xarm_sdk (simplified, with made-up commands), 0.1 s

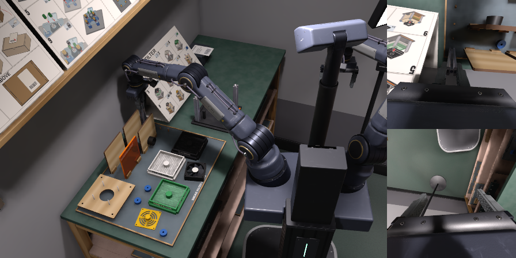R 362 -105 274, 0 0 -100, 0 100 0, 110. L 326 731 135, 2 1 -100, -96 27 -1, 19. Base. Camera -1021 200 1345, 70 15 -70, 15 -99 -7
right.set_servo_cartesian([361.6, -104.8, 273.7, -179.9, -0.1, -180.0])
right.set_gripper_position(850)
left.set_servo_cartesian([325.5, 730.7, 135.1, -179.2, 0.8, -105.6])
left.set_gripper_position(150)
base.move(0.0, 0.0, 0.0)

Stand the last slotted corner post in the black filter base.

right.set_servo_cartesian([362.0, -104.7, 273.5, -180.0, 0.0, -180.0])
left.set_servo_cartesian([326.1, 730.0, 137.6, -179.2, 0.5, -105.5])
left.set_gripper_position(0)
